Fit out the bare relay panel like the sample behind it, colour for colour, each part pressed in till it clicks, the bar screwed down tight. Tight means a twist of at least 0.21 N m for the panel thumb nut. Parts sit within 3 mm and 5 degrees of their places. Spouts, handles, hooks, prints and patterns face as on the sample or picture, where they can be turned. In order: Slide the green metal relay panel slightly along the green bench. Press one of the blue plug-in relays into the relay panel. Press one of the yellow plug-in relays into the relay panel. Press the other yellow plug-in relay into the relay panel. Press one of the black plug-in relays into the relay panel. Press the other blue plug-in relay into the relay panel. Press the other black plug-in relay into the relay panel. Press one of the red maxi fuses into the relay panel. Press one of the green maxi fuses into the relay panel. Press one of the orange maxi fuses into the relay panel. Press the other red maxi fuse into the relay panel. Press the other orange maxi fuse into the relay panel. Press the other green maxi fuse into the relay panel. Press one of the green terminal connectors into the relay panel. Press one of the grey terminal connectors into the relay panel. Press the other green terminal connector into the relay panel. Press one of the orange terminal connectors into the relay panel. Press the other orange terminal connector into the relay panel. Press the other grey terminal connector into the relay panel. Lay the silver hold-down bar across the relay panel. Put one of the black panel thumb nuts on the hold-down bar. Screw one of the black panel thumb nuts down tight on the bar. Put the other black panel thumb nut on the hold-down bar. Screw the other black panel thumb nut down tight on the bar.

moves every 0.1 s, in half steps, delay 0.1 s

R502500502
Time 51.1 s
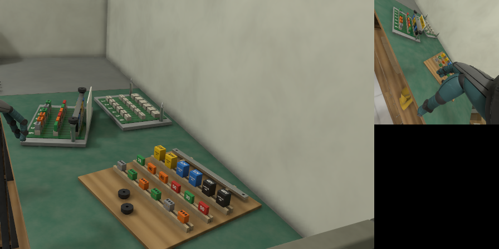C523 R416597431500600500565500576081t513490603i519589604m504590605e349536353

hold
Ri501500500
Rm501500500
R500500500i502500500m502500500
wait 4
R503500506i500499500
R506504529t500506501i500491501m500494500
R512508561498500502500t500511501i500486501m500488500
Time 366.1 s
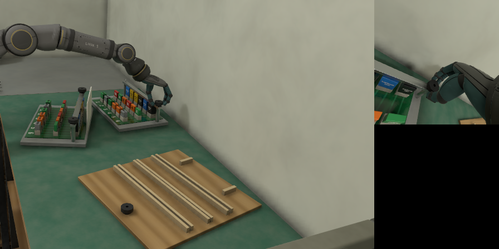C523 R488625585512599507592486537029t511519604i520560606m505560605e391570533

R502488500490412490500t501506500i500498500m500496501
R504488497497456494500
R501492496502490498500t501500500m500494500
R500496498502510502500t499504499i500497499m500498499
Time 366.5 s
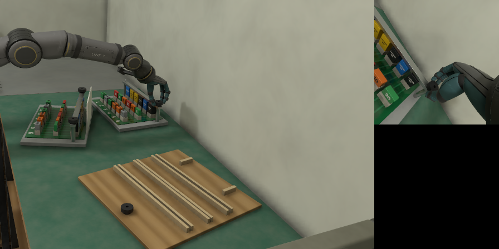C523 R488624586514599507571485569025t514520605i520558606m505557606e396574526

R500500498507546505500t499509498i500494499m500497498
R500502498512586508500t499510498
R501502496516616509500m500496498
R503498495516620507500t501506499i499497499m500496499
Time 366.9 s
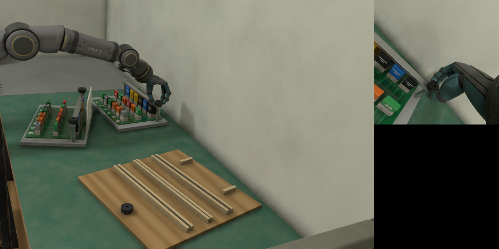C523 R488625586512599508592486536023t512522604i521556606m506558605e391569533

R504498497511586504500t501501500i499499500m500498500
R502500498504536499500t500499500i499500500m499500500
R502502498495468497500t500499500i500501500m500502500
R500502498489414494500t500498500i500502500m500503500e526456436
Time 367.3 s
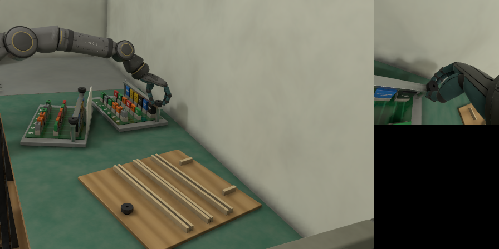C523 R489625585513599508599486505026t513519605i520557606m505558605e388573540

R498502500482380493500t500498500i500503500m500503500
R498494502484374489500t500503500i499498500m500496500
R500486502492412489500t500502500m500494500
R502486498499456494500t500504499i500497499m500499499
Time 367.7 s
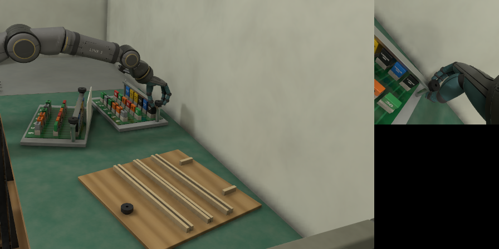C523 R488625585513599506574486565026t513520605i520558606m506558606e396573526

R502490498502490498500t500506499i500497499m500499499
R500496500502510502500t500511497i499495498m500497498
R500500500507548505500t501511497m500496498
R500502500512586508500t500507498i499497499m500497499
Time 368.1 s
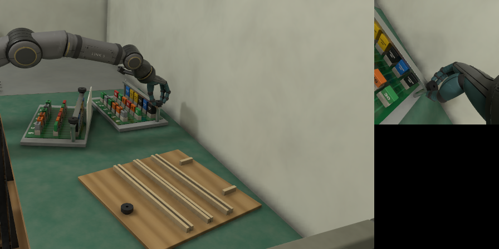C523 R488624585513599507576485563023t513522604i520557605m506558605e396572526

R502500498516616509500
R502498498518620507500t501507498i500496499
R502498498513588502500t502508498i499495499m499496499
R502498498506548499500t501509498i499494499
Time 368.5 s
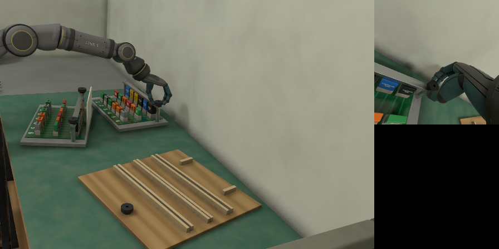C523 R488624585513599508599487504023t513522604i520557605m506558605e389573539

R502498498t501510498
hold
Rm500497499
R502498498500498500500t501508498i499496499m500498499
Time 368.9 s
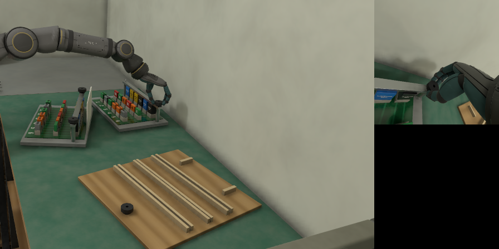C523 R488624586514599508599486497023t513522604i520557605m505557605e388575540

R501500496500496500500t500503500i500499500m500499500
R501500496498486500500t500499500i500501500m500501500
R501502496494452499500t500499500i500502500m500502500
R499504496487412496500t500498500i500502500m500502500
R498502498484380493500t499498500i500502500m500503500
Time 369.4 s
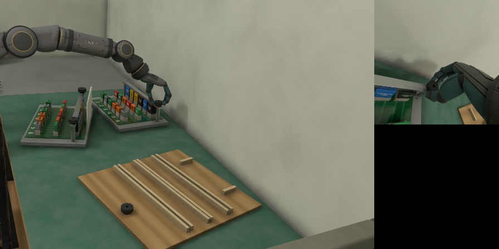C523 R489625585513599507598487511027t513519604i520558605m505559605e390571536

R498494502484374489500t499501500i500499500m500498500
R502486502492410489500i500499500m500496500
R502486498499456494500i500499500m500501500
R502490498502490498500t500505499i500498499m500500499
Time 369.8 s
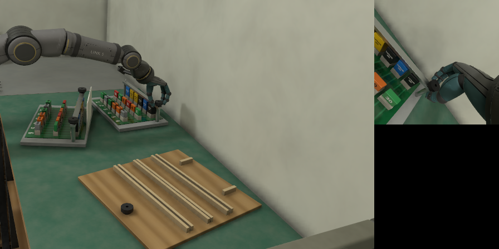C523 R488625585513599507572486568027t513519605i520559605m505558605e397574525

R498496500502510502500t501509498i499496499m500498499
R500502500507546505500t501505499i499497500m500498500
R500502500512586508500
R502502498516616509500
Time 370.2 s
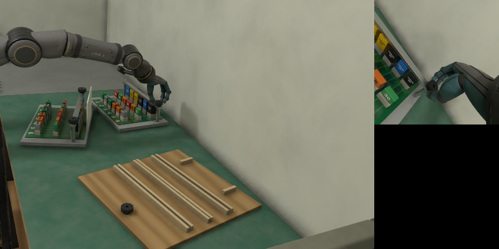C523 R488624585513599507580485558024t512522604i520559605m505559605e394570528

R504500497516620507500
R502498498511586502500t500501500i500499500m500499500
R502498500504536499500t499499500i500500499m500501500
R500500500495468495500t500499500i500502500m500502500
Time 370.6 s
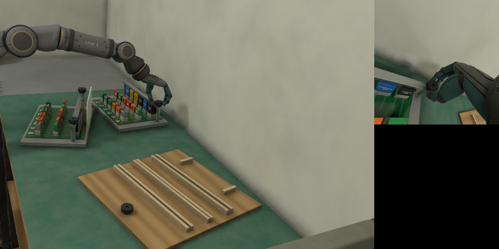C523 R488625585513599508599487501025t512521604i520559606m505558605e389574540

R500502500489414494500t501498500i500503500m500503500
R498500500484380491500t501498500i500503500m500503500
R498494502484376489500t501500500i500496500m500497500
R502488500490412490500i500494500m500495500
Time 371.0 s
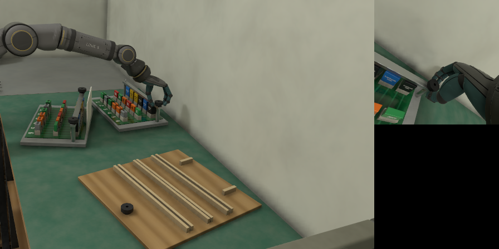C523 R488626585512599506587486546030t512519604i520561605m505561605e394571528

R503488495497456494500t500500501
R501492496502492500500t500500501i500499500m501500500
R500496498504512501500t500504499i500497499m500499499
R498500500507548505500t501509498i499495499m500497499
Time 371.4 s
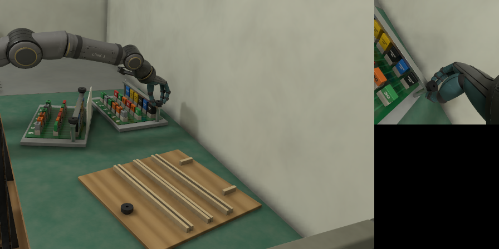C523 R488624585514599507571485569027t513519605i520558606m505558605e396573525

R500502500512586508500t501511497i499494498m500495498
R500500498516614509500t501509498i499494498
R502498498516620507500t501507499i499494499m500496499
R502496498511586502500t501502500i500498500m500499500
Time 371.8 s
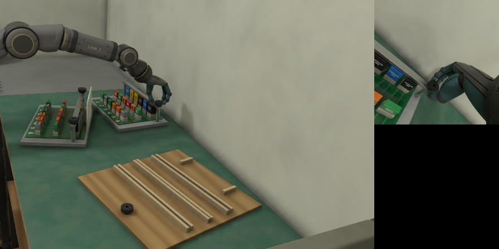C523 R488625585512599508595486527023t512522604i520558605m506557605e390571536

R502498500504536499500t500499500i500501500m500501500
R502500498495468497500t500499500i500502500m500503500
R500502498489414494500t500498500i500503500m500503500
R498500500484380491500t500498500i500503500m500503500
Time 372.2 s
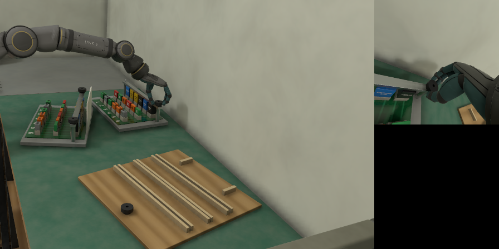C523 R489625585513599507598487512026t512520604i520559606m506559605e390571536

R498494502484376489500t501503500i500496499m500498500
R502488502490412490500t501505500i499498499m500498500
R504488497497456494500m500501500
R502492498502490500500t500502500i499500500m499500500
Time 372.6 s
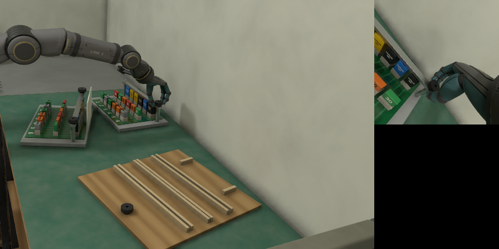C523 R488625585514599506572486568026t513520605i520558605m506559605e397574525

R500496500504510501500t500506499i500497500m500498500
R498502500507548505500t501508498i500496500m500496499
R498502500512586508500t501505499i500498500m500498500
R500502498516616509500t501506499i500497500
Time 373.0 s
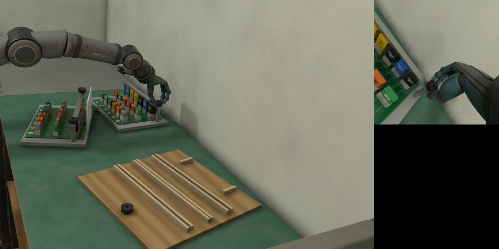C523 R488624585513599507580485558024t512522604i520558605m505558605e394570529

R504500497518620507500t502506499i499496499m500498500
R504496499513588502500t502507499i499495499m500497499
R502496502506548499500t502508498i499494499m500497499
Rt502510498i499495499
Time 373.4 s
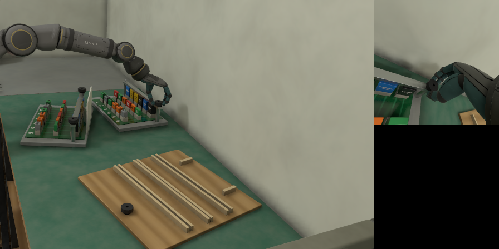C523 R488625585513599508599487501024t512521605i520558605m505557605e388574540

R502498500500504500500t503512497i499495499m500497499
hold
hold
Rm500498499
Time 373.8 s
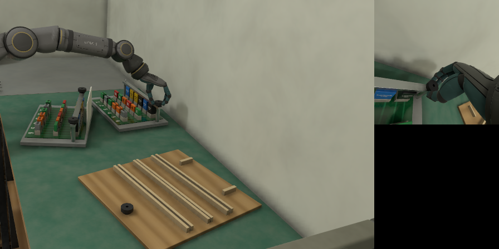C523 R488625585513599508599487497023t511521604i520557605m505557605e388575540

Rt503508498i500496499
R502498498500496498500t501503500i500499500m500499500
R502500498498488498500t500499500i500501500m500501500
R502502498493452497500t500499500i500502500m500502500
R500504498487412496500t500499500i500502500m500503500
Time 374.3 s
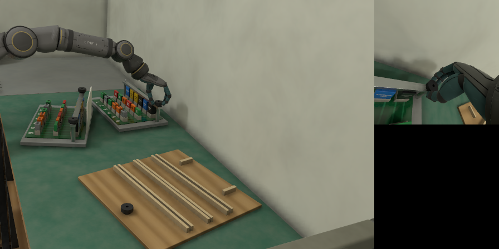C523 R488624585514599508599486501025t512520605i520558606m505557605e389573539

R498500500484380493500t500498500i500503500m500503500
R498494502484376489500t501504500i500496500m500498501
R502488500492412489500t501506500i500498500m500501501
R503488495497456494500i500499500
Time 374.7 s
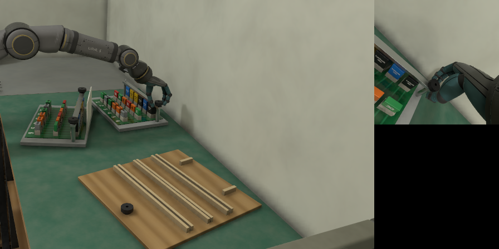C523 R488625585513599506578486561026t512520605i520558606m505559605e396573526

R501492496502492498500t500504499i500498499m500499499
R500496500502512502500t499507498i499495499m500496499
R498500500507548505500t500511496i499493498m500494498
R500502500512586508500t500509498i499495499m500497499
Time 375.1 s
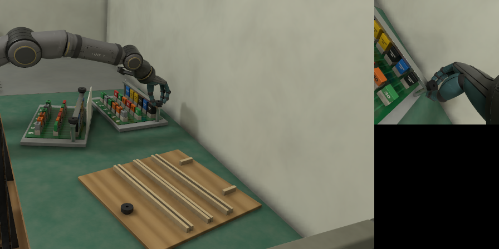C523 R488624585514599507574485566024t512521605i520558605m505558605e396571526

R501502496516614509500
R503498495518620507500t501506499i500496500
R502498498511586504500t501502500i500498500m500499500
R502500500504536499500t500499500i499500500m500501500
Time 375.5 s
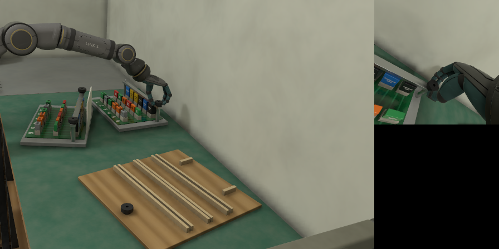C523 R488625585512599508599487510024t512521605i521558606m505558605e388573539

R502502498495468497500t500499499i499501499
R500502498489414494500t500499499i500502499m500502500
R498500498482380491500t500498500i500503500m500503500
R498494502484376489500t501502500i500501500m500498500
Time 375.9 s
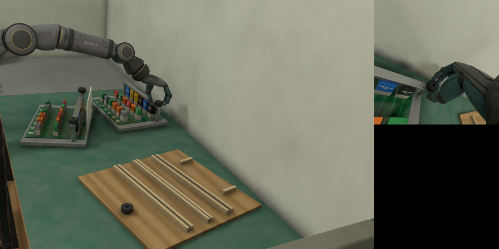C523 R488625585512599507595486528028t511519604i520560605m505560605e391569533

R502488500490412490500t501504500m500496500
R504488497499456494500t501505500i500499500m500501500
R502492498502490498500t501504500m500502500
R500494500502510502500t500502500i500499500m500498500
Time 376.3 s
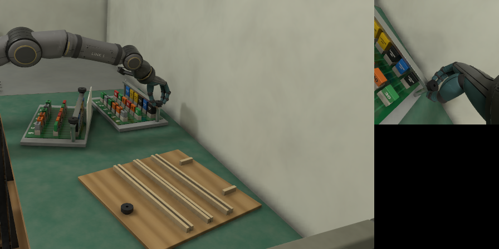C523 R488624585514599507571485569027t513521604i520561605m505560605e397573525

R500500502507548505500t500506498i499497499m500495499
R500502500512586508500t500504499i500498500m500496500
R500502498516616509500t501505499i500497500m500497499
R502498498516620507500i500498500
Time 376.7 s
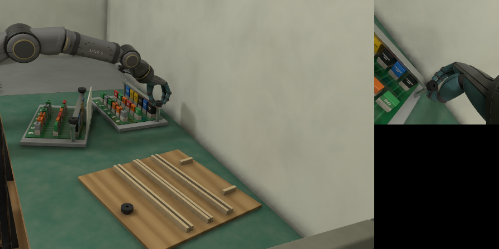C523 R488625585512599507589486544025t512522604i520560605m505559605e391569533

R502498500511586504500t500501500i499499500m500499500
R500498502504536499500t500499500i499500499m500501500
R500500500495468497500t501498500i500502500m500503501
R500502498489414494500t501498500i500503500m500504500
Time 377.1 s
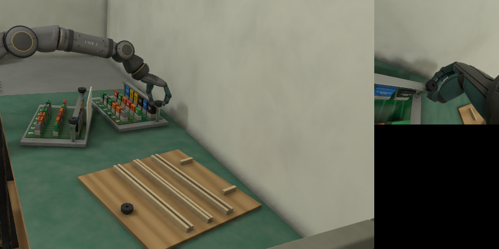C523 R488625585513599507599487501025t511521604i519559605m505558605e388573539

R498500500484380491500t501498500i500503500m500504500
R500494502484376489500t501503500i500498500m500497500
R502488500490412490500t501505500i500501500m500495500
R503488495497458494500
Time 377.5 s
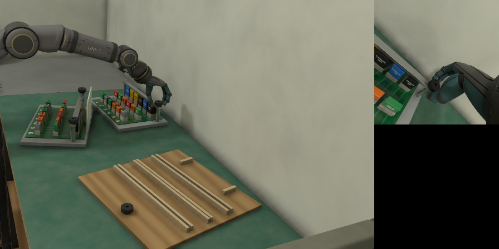C523 R488625586513599506578486561027t512520604i520561605m505560605e396573526

R501492496502492500500t500502499i501500500m500500499
R500496500502512502500t500506499i500497500m500498499
R500502500507546505500
R500504500512586508500t500504499
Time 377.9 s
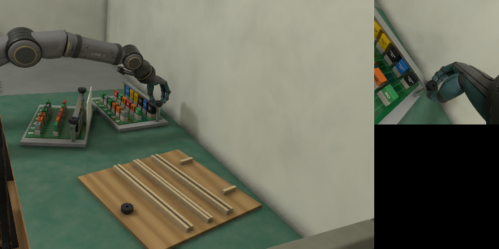C523 R488624585514599507574485566025t512521604i520560605m505558605e396572526

R500504498516616509500t501506499i500498500
R502500498518622507500m500497499
R502496500513588502500t502506499i500497499
R502496500506548499500t502508498i499496499m500496499
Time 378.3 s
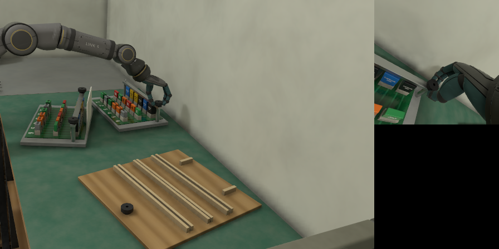C523 R488625585512599508599487510024t512522604i520559605m505558605e388573539

Rt502510498
R502498500
Rt503511497
hold
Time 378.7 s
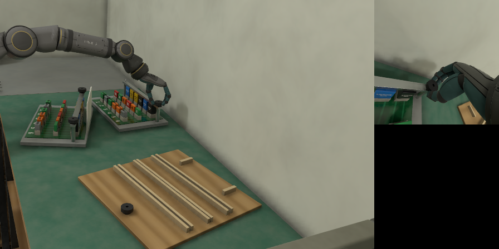C523 R488625585514599508599486497023t511522604i520558605m505557605e388574541

Rt502508498i500498499m500498499
R502498500500498500500t501503500i500499500m500499500
R502500500498488500500t500499500i500501500m500501500
R502502500493452497500t500499500i500502500m500502500
R500504500489412496500t500498500i500502500m500502500
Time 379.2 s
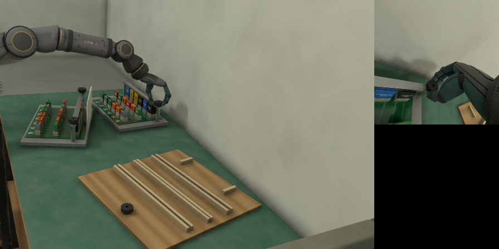C523 R488624585513599507599486501026t511520604i520559605m505558605e388573539

R498502500484380493500t500498500i500503500m500503500
R498494500484376489500t502503500i500499500m500497500
R502488500490412490500t502506500i500496500m500499500
R504488497497456494500i500496500m500501500
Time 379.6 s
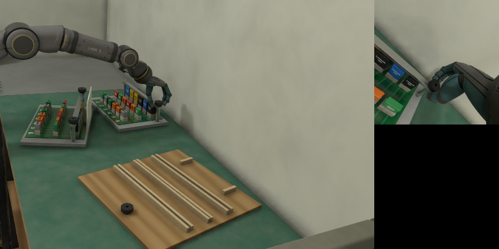C523 R488625586513599506578486561027t512520604i520560605m505559605e396572526

R502492498502492500500t501500500i500496501m500501500
R502496498502512502500i500496500m500501500
R500502500507548505500t499501499i500495500
R500504498512586508500t499507498i500499499m500498499
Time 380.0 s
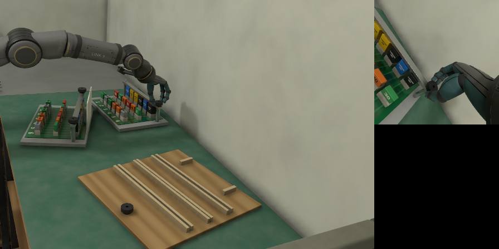C523 R488624585514599507573485566026t514519605i520557606m505560605e396572526

R499504496516616509500t500511498i499498499m500496499
R503498495516620507500t501509498
R504496497513586502500t501500500i500498500m500499500
R504498497504536499500t500496500i500499500m500501500
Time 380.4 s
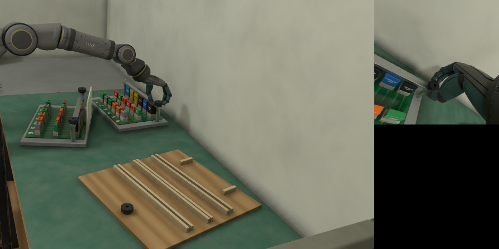C523 R488625585512599507599487510023t514523604i520558605m506559605e389574540

R501498496495468497500t499496500i500501500m500503500
R499502496489414496500t500497500m500504500
R498500498484380493500t500497500i500502500m500504500
R498494502486376489500t500503500i499499500m500497500
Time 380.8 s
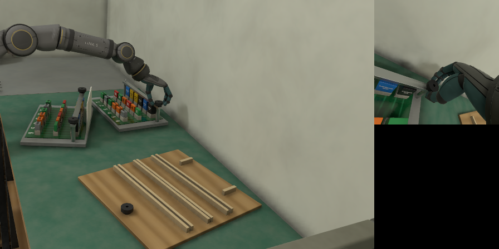C523 R488626585512599507595487528030t513518604i521559606m506562605e392570533

R502486502490412490500t500505500i499499500
R504486497497456494500m500495500
R502492498502490498500t499504500m500495500
R500496498504510501500t499499500m500495500
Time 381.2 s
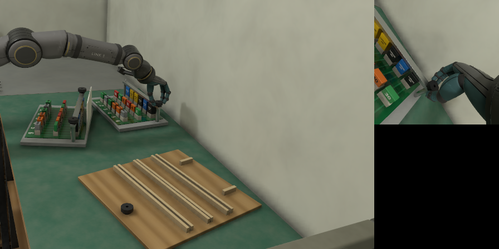C523 R488624585514599507571486569026t513521605i520559606m506559605e397574525

R498500500507546505500t500503499i500497499m500499499
R498502500512586508500t500508498i500495499m500497498
R500502498516616509500t501512498i500494499m499496498
R502498498518620507500t501508498i499496499
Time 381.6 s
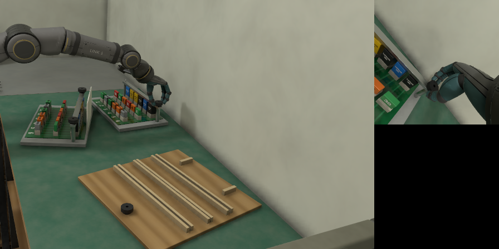C523 R488625585512599507589486544024t512522604i520558605m506559605e391569533

R502496500513586502500t501501500i499499500m500499500
R502498500504536499500t501497500i499501500m501502501
R502500498495468497500t501497500i500502500m501503501
R500502498487414494500t501497500i500503500m500504500
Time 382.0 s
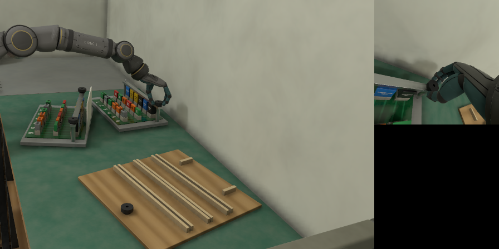C523 R488625585513599508599486501026t511520604i520559605m506559605e388573539

R498500500484380491500t501497500i500503500m500504500
R498494502484376489500t501503500i500497500m500496500
R502488500490412490500t501505500i500499500
R506488497497458494500t500505500m500494500
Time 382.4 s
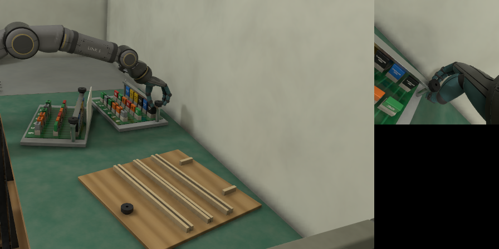C523 R488625586513599506578486561028t513519604i520560605m506560606e396573526

R502492498502492500500t500501500i500499500m500498499
R500496500504512501500t500505499i500496499m499497498
R498500500507546505500t500508498i500495499
R498502500512586508500t500505499i500498500m500499500
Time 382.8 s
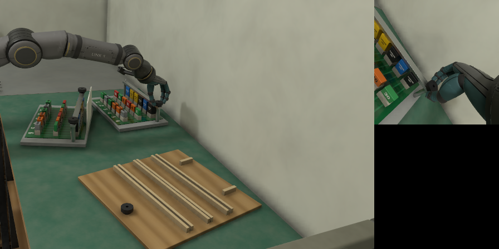C523 R488624585513599508574485566025t513520604i520558605m505557605e396572526

R500502498516616509500t501506499m500498500
R502500498516620507500t502506499i499497500m500497499
R504496499511588502500t502506499i499496499m500495498
R502496500506548499500t502508498i499495498
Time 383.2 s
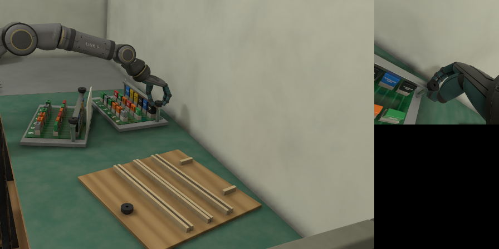C523 R488625585512599508599487510024t512521604i520558606m505558605e389573539

Rt502509498
Rt502511497
R502496500500500500500
hold
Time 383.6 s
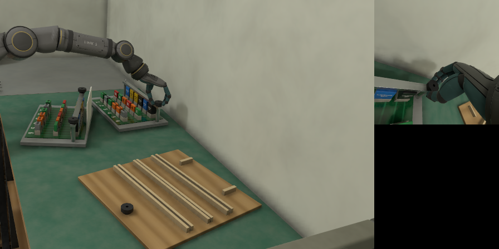C523 R488625585514599508599486497024t512521604i520557605m505557605e388575541

hold
hold
R500498500500498500500t502508498i500497499m500498499
R500498500498488498500t501503500i500499500m500499500
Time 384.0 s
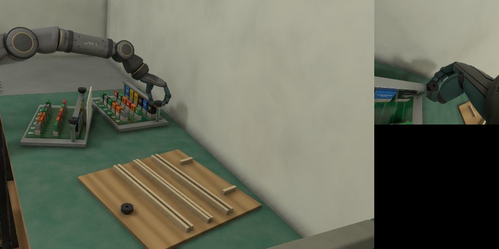C523 R488625585513599507599487497024t512521604i520557605m505557605e388575540

R500500498493452497500t500499500i500501500m500501500
R500502500489410494500t500499500i500501500m500501500
R498502500484380493500t500498500i500502500m500502500
R498496502484376491500t500503500m500500501
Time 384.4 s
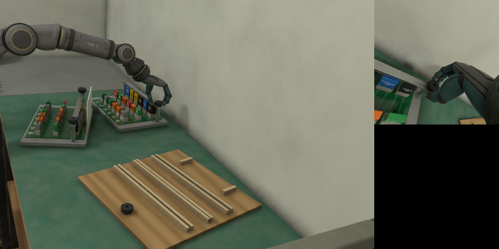C523 R488626585512599507592486538027t512519604i520560605m505559605e391570533

R500488500490412492500t500505500i500501500m500500501
R503488495497456494500m500500499
R501492496502492498500t500502500m500498499
R500498500502512502500t500506499i500498500m500496499
